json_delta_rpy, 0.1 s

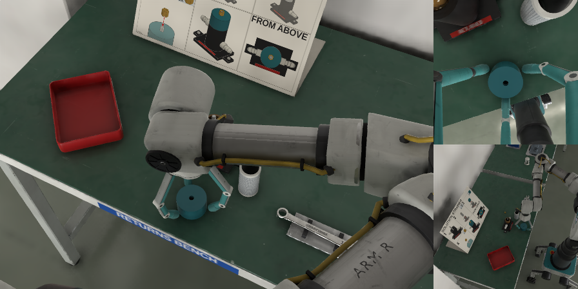R 403 -15 23, 0 0 -100, -78 -62 0, 63, tips 0 -38 199, 33 19 199, -33 19 199. Base. Camera 39 -253 845, 50 26 -83, 45 -89 0

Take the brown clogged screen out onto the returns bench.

{"arm": {"position": {"x": 1.3, "y": 0.4, "z": 15.2}, "grip": 0.37}}
